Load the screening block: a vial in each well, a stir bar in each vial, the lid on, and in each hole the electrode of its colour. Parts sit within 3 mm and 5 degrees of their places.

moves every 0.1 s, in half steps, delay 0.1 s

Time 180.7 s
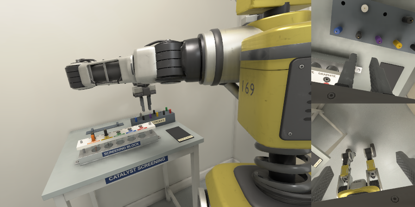C515 R609492405500600500599500483110e662450357 L484553422500600499592500539024e440499365

L550536553
L524550525
L505554505
L498542499
L500524500
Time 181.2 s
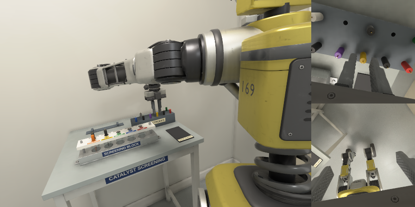C515 R609492405500600500599500483110e662450357 L495564433500600499592501539024e448503379

hold
hold
hold
L498500499500500500484
hold
hold
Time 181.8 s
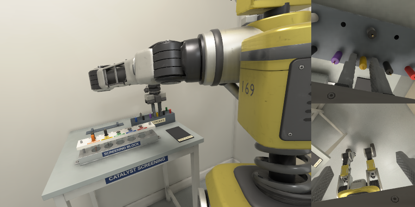C515 R609492405500600500599500483110e662450357 L495567433500600500592500538019e448504379

hold
L500490500
L500470500500500500497
L500444500500500500497
L499418498500500500497
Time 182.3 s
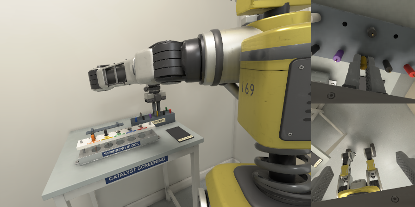C515 R609492405500600500599500483110e662450358 L495564433500600499592500538011e448503379

L484420481
L459444454500500500497
L442468432500500500497
L435482425
L434488424
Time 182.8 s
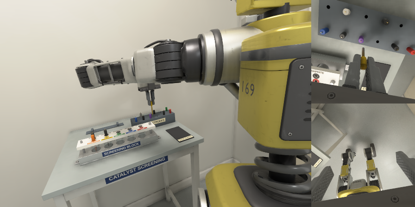C515 R609492405500600500599500483110e662450358 L487547424500600500592500538011e442498368

L434490424
L435488425
L434488424e489486394
L434488424e498492392
L435488425
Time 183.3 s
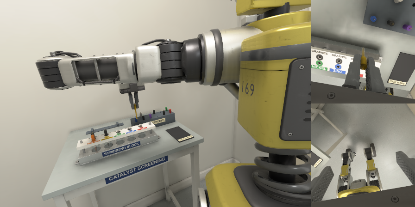C515 R609492405500600500599500483110e662450358 L468544403500600500592500538011e435493339

L434488424
L434488424
L435490425e529498408
L437494427e532504420
L449504443e527506437
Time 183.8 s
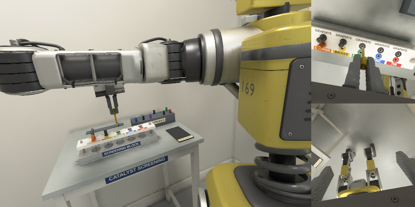C515 R609493405500600500599500483110e662450358 L450540382500600500592500538011e440491310

L470516467
L487520488
L497510497
hold
hold
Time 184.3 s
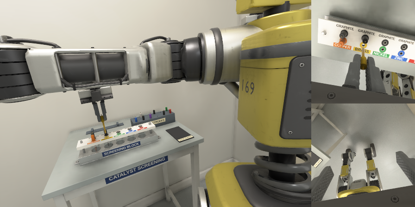C515 R609492405500600500599500483110e663449358 L442543373500600500592500538011e444492301

L499510502
L499522502
L499524502
L500520500
L500518500
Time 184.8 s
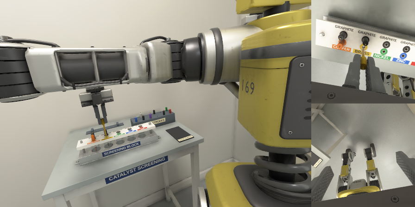C515 R609492405500600500599500483110e663449358 L442547373500600500592500538011e444492301

L500516500
hold
hold
hold
L500516500
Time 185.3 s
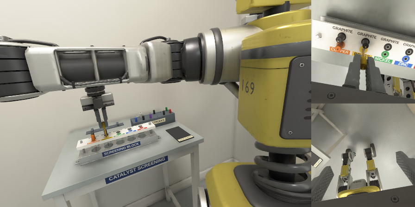C515 R609492405500600500599500483110e663449358 L442550373500600500592500538011e444492301

L500532500
L500540500e499506504
Re498502499 L500540500e499510504
L500534500
L500524500
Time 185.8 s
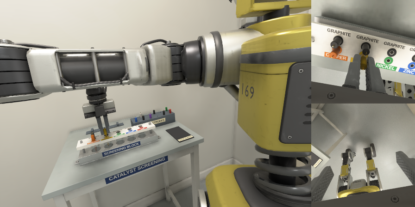C515 R609492405500600500599500483110e662450357 L442558373500600500592500538011e444493302

L500514500
hold
hold
hold
L500504500500500500513
hold
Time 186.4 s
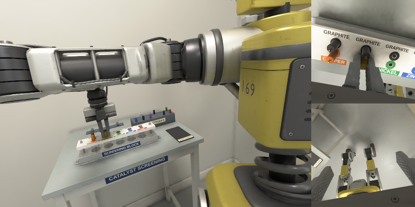C515 R609492405500600500599500483110e662450357 L442561373500600500592500538011e443493302

hold
hold
L502482501
L502452501
L511442520
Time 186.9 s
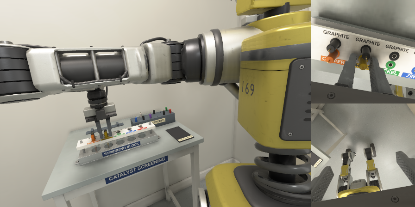C515 R609492405500600500599500483110e662450357 L442560373500600500592500538024e443493302

L533456553e475504547
L549478580e464510581
L556496592e464506602
L560506593e472504612
L562508593e480508613
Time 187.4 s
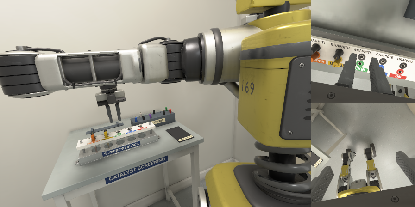C515 R609493405500600500599500483110e662450357 L452551389500600500592500538024e437493318

L560510593
L560510593
L560512593
L558516592
L545532572
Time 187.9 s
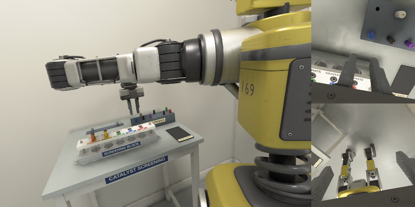C515 R609492405500600500599500483110e662450357 L469553415500600499592500539024e436496351

L525556538
L509560513
L501546502
L500526500
L498510499
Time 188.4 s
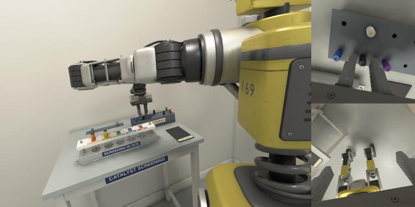C515 R609492405500600500599500483110e662450357 L476566425500600499592500539024e440499364

hold
hold
hold
L500500500500502500484
hold
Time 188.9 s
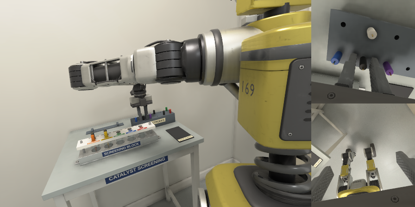C515 R609492405500600500599500483110e662450357 L476567425500600500592500538024e440499364

L500500500500500500500
hold
L500488500500500500497
L500464500500500500497
L501436498
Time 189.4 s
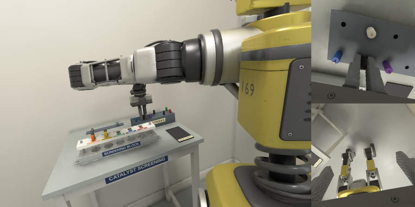C515 R609492405500600500599500483110e662450357 L476565425500600500593500538011e440499364

L499410496
L486412475
L467440439
L453460415
L448468407e483496396
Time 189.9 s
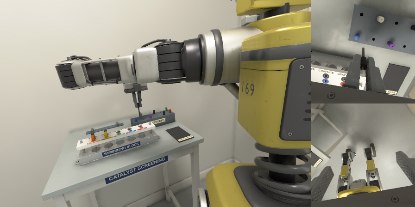C515 R609492405500600500599500483110e662450357 L471545416500600500593500538011e437496355

L451470406e492502392
L451470406e500504392
L450468408e508504394
L450470408e516500395
Re500496500 L460486427e521490415
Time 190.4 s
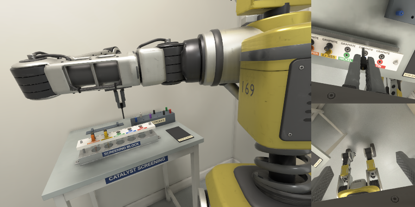C515 R609492405500600500599500483110e662450357 L457536390500600500593500538011e436496325

L477512461e516488450
L491522487
hold
L500502500
hold
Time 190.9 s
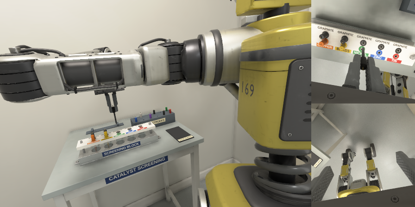C515 R609492405500600500599500483110e662450357 L452538382500600500593500538011e439494312

hold
L500532500
L500558500
L500548500
L500528500
L501518498
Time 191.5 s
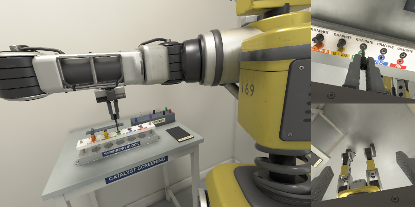C515 R609492405500600500599500483110e662450357 L452547382500600500593500538011e439494311

L500514500
L500508500
hold
hold
L500516500e499506502
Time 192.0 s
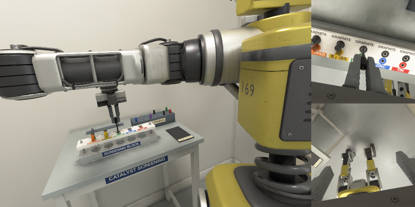C515 R609492405500600500599500483110e662450357 L452550382500600500593500538011e439493311

L500532500e499508504
L500540500
L500542500
L500534500
L500524500
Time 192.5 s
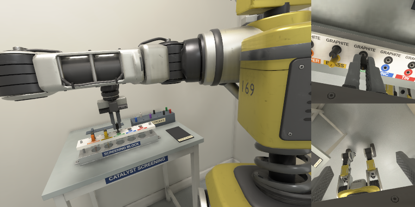C515 R609492405500600500599500483110e662450357 L452558382500600500593500538011e439494312

L500512500
hold
hold
L500502500500500500513
hold
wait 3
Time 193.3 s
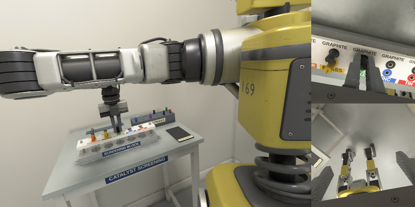C515 R609492405500600500599500483110e662450357 L452561382500600500593500538021e439494312

hold
L500484500
L500458500
L513446514e496506514
L534452542e484512552
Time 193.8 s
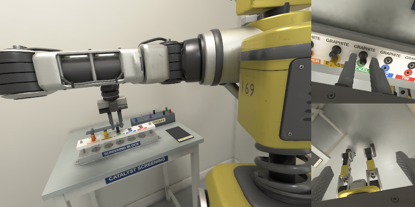C515 R609492405500600500599500483110e662450357 L452555382500600500592500538024e439493312

L553470566
L562490577
L565502580
L565506582
L565506580
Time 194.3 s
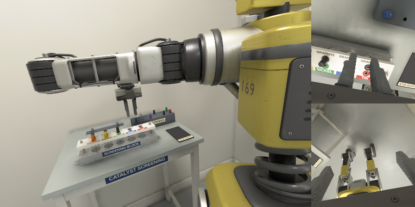C515 R609492405500600500599500483110e662449357 L468550402500600500593500538024e435495335

L565506580
L565506582
L567506582
L567506580
L565506580e547504594
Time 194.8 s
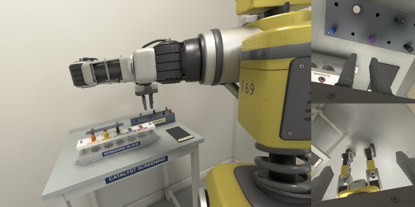C515 R609492405500600500599500483110e662449357 L487552424500600499592500538024e440497366

L565506582e553500587
L565504582
L563510579
L562520577
L548534559
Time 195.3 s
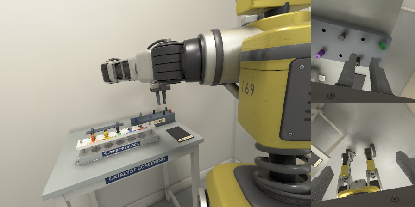C515 R609492405500600500599500483110e662450357 L505555447500600499592501538024e457498390

L523552529
L504556507
L498544499
L498526499
hold
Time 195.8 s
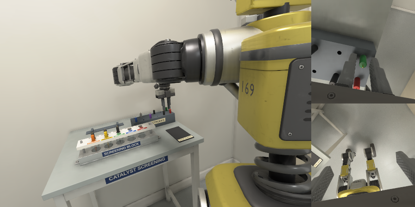C515 R609492405500600500599500483110e662450357 L510567452500600500593500538024e465503397

hold
hold
L500500500500500500484
hold
hold
hold
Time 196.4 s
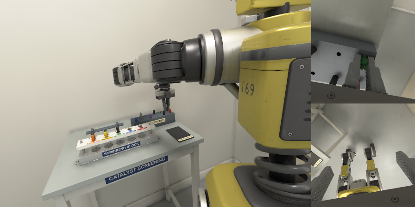C515 R609492405500600500599500483110e662450357 L510567452500600500593500538011e465504397

L500488500
L500468500500500500497
L498440499500500500497
L499416498500500500497
L485420479500500500497
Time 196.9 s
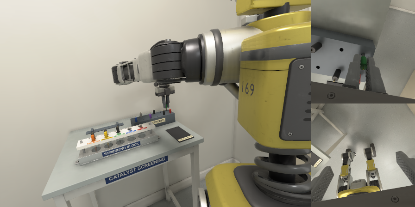C515 R609492405500600500599500483110e662450357 L510560452500600500593500538011e465501396

L462448448
L444474425
L439484417498500499497
L438488417498500499497
L439490417500500500497
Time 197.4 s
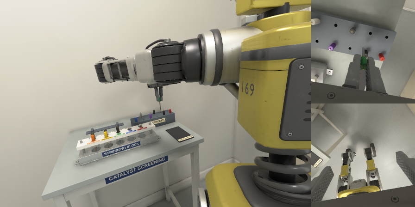C515 R609492405500600500599500483110e662450357 L499547438500600500593500538011e451497384

L440492415500500500497
L438492415498500499497
L438490417498500499497
L438490417498500499497
L438490415498500501497
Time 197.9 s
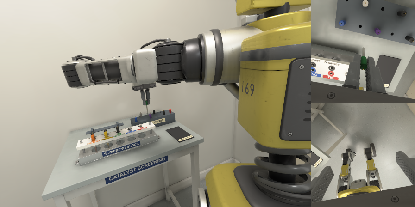C515 R609492405500600500599500483110e662450357 L482544415500600501592500538011e438496357

Re500500500 L440490415498500501497e490506390
L439490417500500500497e499512388
L439490419e509510384
L439490417498500499497e518508389
L441492420498500499497
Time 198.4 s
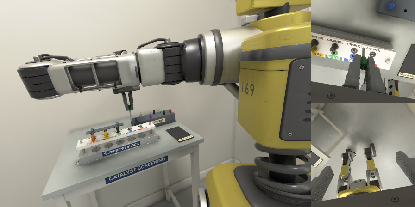C515 R609492405500600500599500483110e662450357 L464541391500600501592500538011e436497326

L453504437e524490418
L474520466499500502497e518482449
L489522487499500502497
L497510497500498500497
hold
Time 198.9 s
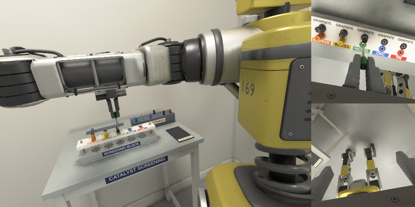C515 R609492405500600500599500483110e662450357 L454543378500600500593500538011e441495307

L500500500500500500500
hold
L500506500
L499516502
L499522502
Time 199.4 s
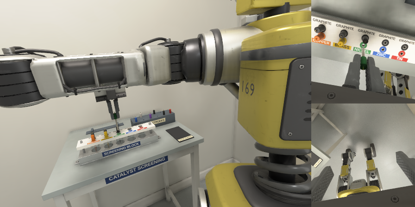C515 R609492405500600500599500483110e662450357 L454544378500600500592500538011e441495307

L501522502500500500497
L502520501500500500497
L500516500500500500497
L500512500
hold
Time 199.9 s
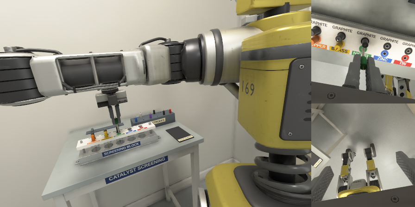C515 R609492405500600500599500483110e662450357 L454550378500600500592500538011e441495307

hold
hold
L500514500
L500530500
L500540500e499502504
L500542500e498506499
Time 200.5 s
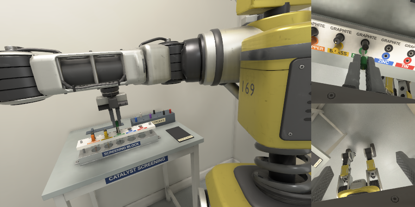C515 R609492405500600500599500483110e662450357 L454553378500600500592500538011e441495307

L500534500
L500524500
L500512500
hold
hold
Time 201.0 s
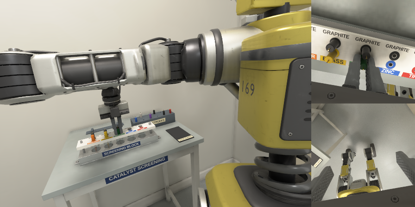C515 R609492405500600500599500483110e662450357 L454561378500600500592500538011e441495308

L500502500500500500513
hold
hold
hold
L500484500
L500458500
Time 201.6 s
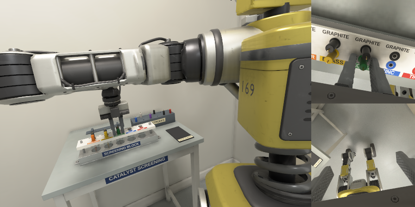C515 R609492405500600500599500483110e662450357 L454562378500600500592500538024e441495308

L508448515
L523452544e481506555
L537468570e472510588
L544490584
L548504590
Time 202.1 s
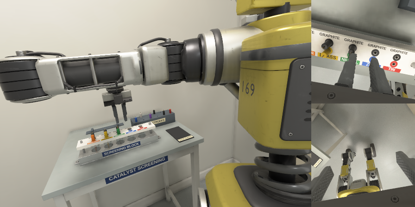C515 R609492405500600500599500483110e662450357 L459550387500600500592500538024e437496318

L548508590
L549506588
L549506588
L548506590
L548506590
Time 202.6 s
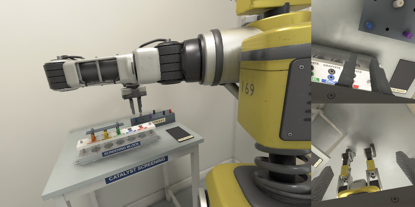C515 R609492405500600500599500483110e662450357 L472552411500600500592500538024e436496349

L548506590
L548506590e539502593
L547512587e545502587
L544522582e549504580
L533538561
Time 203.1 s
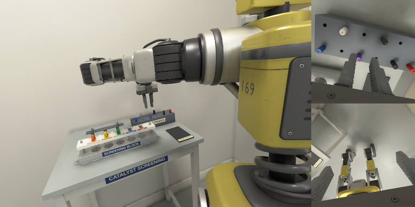C515 R609492405500600500599500483110e662449357 L486554436500600500592500538024e446497376

L515552529
L500554506
L498540501
L500524500
hold
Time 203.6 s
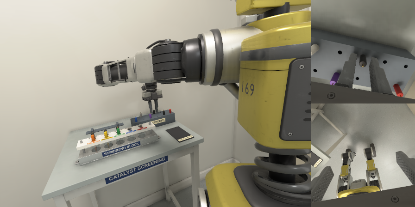C515 R609492405500600500599500483110e662450357 L491566445500600500592500538024e452501384

hold
hold
L500500500500500500484
hold
hold
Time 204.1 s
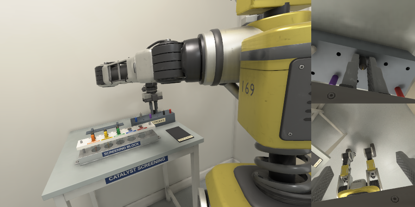C515 R609492405500600500599500483110e662450357 L491567444500600500592500538011e452501384

hold
L500488500
L500470500500500500497
L500444500500500500497
L498420499
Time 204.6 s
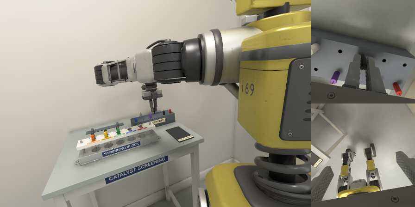C515 R609492405500600500599500483110e662450357 L491562444500600500592500538011e452500384

L493412486
L483420462
L471436438
L463454422
L461470415
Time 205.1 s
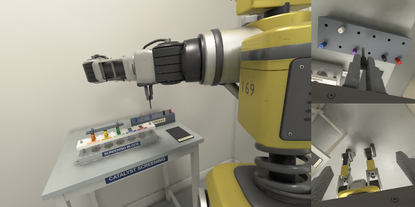C515 R609492405500600500599500483110e662450357 L486542434500600501592500538011e446495377

L460482410
L458486410
L459488408
L459490408
Re500500500 L458490410498500499497e488514399
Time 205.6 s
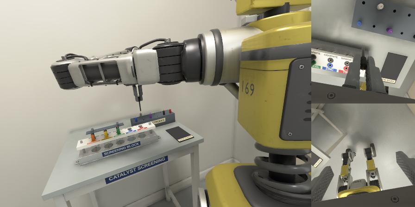C515 R609492405500600500599500483110e662450357 L474537410500600501592500538011e436495353

L460490410498500499497
L461496413498500499497
L469506430498500499497e509502413
L482516460500500500497e510494447
L492518485499500502497e503494472
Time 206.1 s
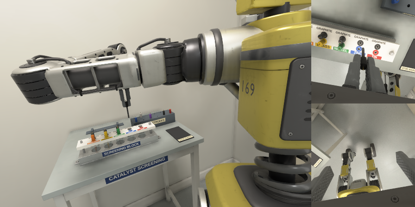C515 R609492404500600500599500483110e662450357 L464536388500600500592500538011e436498325

L497510497498500501497
L500502500498500499497
L500500500500500500497
L500500500500500500497
L502518501500500500497
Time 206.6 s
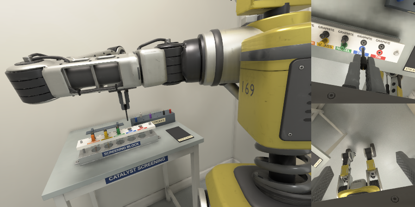C515 R609492405500600500599500483110e662450357 L464538387500600500592500538011e436497322

L502546501500500500497
L502554501500500500497
L500538500500500500497
L500522500502500501497
L500516500502500501497
